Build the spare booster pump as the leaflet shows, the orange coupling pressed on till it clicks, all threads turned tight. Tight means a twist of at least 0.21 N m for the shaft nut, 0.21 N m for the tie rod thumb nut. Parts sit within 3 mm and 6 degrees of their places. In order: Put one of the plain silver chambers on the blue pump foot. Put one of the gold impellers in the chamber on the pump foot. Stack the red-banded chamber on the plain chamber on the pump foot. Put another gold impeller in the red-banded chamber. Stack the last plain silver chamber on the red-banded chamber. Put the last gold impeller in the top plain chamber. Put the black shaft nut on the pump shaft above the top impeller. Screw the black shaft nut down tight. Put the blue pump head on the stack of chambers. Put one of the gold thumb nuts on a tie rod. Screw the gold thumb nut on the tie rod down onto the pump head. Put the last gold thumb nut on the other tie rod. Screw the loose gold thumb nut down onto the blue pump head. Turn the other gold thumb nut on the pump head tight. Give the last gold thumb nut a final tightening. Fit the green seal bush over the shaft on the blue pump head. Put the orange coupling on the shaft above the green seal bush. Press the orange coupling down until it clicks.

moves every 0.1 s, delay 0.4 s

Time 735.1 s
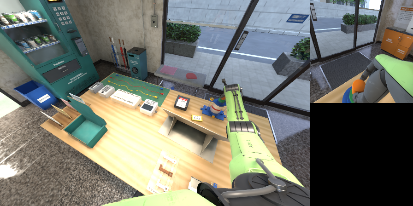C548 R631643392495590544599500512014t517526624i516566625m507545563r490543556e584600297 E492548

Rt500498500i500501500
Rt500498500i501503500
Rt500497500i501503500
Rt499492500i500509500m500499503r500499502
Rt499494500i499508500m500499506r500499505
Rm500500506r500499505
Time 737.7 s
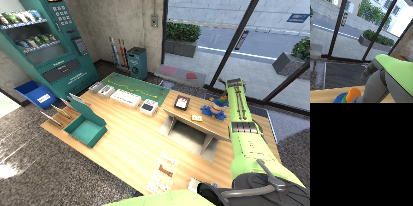C548 R630633392510597524582478553029t515516624i515577626m507544574r490540566e586600295 E492548

hold
R500500501500500500500i500501500
Rt515506501i501510500m499500505r500500502
R499500500t541528493i503535494m498510532r500499516
Rt552550477i506549484m497553551r497525547
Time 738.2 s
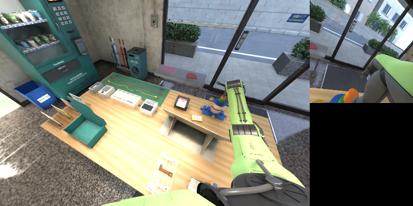C548 R630633392516596523575474561029t515516624i515577626m507544574r490540566e586601294 E492548

Rt536564461i508545479m498598528r493576547
Rt498565455i509530480m500597493r493597517
Rt485542469i506516486r496579483
Rt489516489i503505496m501511492r499528486
Rt497499502i497490509m500493506r500506495
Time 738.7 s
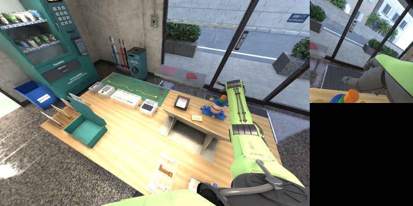C548 R630633392516596523575474561033t571562604i520626612m503595627r487565615e586601294 E492548

Rt498485511i491460526m499454521r501480512
Rt489472513i491429525m500412500r504431511
Rt477460508i496422512m502409463r506407477
Rt469458496i499450501m503445453r506428453
Ri501477496r503471454
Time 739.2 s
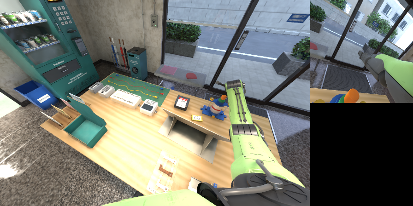C548 R630633392516596523575474561017t558598580i522627613m504634617r483634607e586601294 E492548

Rt487484494i500496499m500497491
Rt494496497i501496499m500499494r500500492
R500501500t497498499i500497499
R500508499t498498499i500497499
R501515498500499500500
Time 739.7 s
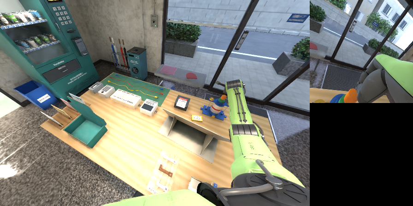C548 R630633392516596523575474561000t526547582i517551626m506544579r490540569e586601294 E492548

R501516498t498499499
R500514499500499500500
R499513500500498500500
R499517499
R500521500
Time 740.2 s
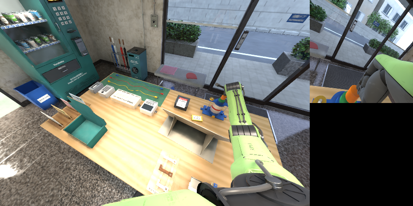C548 R630638391515596523574474561000t522544580i517548625m506543574r490540566e586602293 E492548

R501525500498499501500
R500525500
Ri500498499
hold
Ri501497499
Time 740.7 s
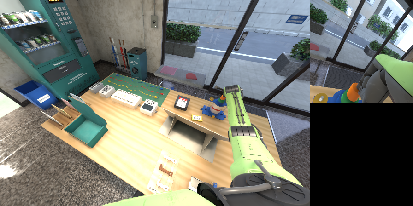C548 R631640393516595526572471563000t521544580i517549625m506543574r490540566e586603294 E492548

R500520500i501494498
R500513500
R500504501497502501500i501496499
R500493501498503501500
R499483500499503501500
R499477500
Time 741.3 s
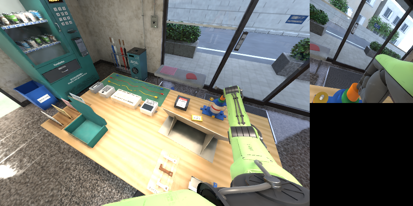C548 R631640392516595526572471563000t521544580i517550625m506543574r490540566e586603294 E492548

R499480499500502500500i499502501
R500489500
hold
hold
hold
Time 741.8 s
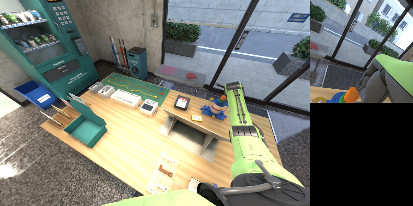C548 R630633391516596523575473560000t521544580i518546624m506543574r490540566e587601293 E492548

R498489498500501500500
R496478496500504501500
R493473490501508504500
R488474484503512506500
R485475481503514507500
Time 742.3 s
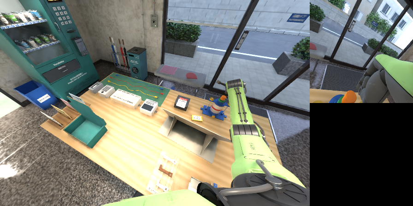C548 R630631391516596522576474560000t521544580i517548625m506543574r490540566e587601293 E492548

R485476479503515508500
R485477479504515507500
R484478479505515507500
R485479480505515507500
R486480481504514506500
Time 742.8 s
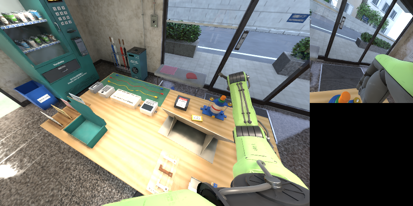C548 R625617384511596524588479543000t521544580i517548625m506543574r490540566e589600291 E492548

R489484485503510505500
R492488490502507503500
R496494495501504502500
hold
R499500500500500500500
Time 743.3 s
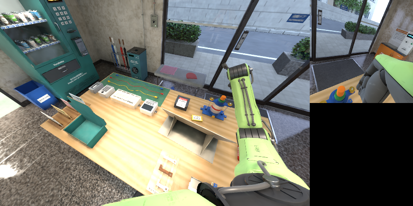C548 R617605373507595530598488516000t521544580i517548625m506543574r490540566e591600290 E492548

hold
hold
R500500500
Rt500500508i499509502m500500504r500500501
Rt498492529i499528504m499502520r500499513
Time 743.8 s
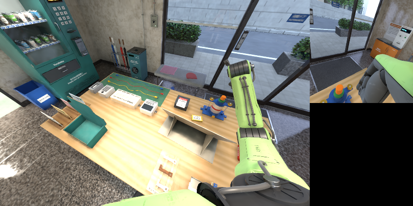C548 R615603371507595532599490511000t521544580i517548625m506543574r490540566e591599290 E492548

Rt496468543i501542503m498523542r499507537
Rt495449533i503545498m498555544r498544553
Rt497455514i505532495m499553528r498561541
Rt498472500m500539508r499552517
Ri502507498m500518500r500527501
Rt500495499r500513498
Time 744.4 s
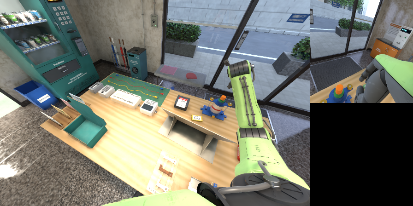C548 R615603371507595532599489511046t517516623i517590628m504565618r489549606e591599290 E492548

hold
hold
hold
hold
hold
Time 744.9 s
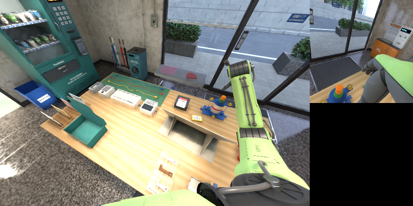C548 R615603371507595532599489511096t515488623i521605624m504606625r488606622e591599290 E492548

hold
hold
hold
hold
hold
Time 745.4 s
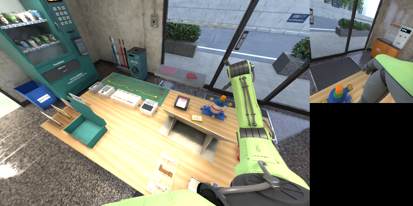C548 R615603371507595532599489511096t515488623i521606624m504607625r488607622e591599290 E492548

hold
hold
hold
hold
hold
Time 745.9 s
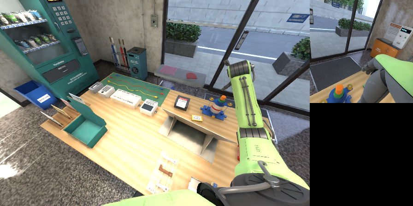C548 R615603371507595532599489511096t515488623i521606624m504607625r488607622e591599290 E492548

done
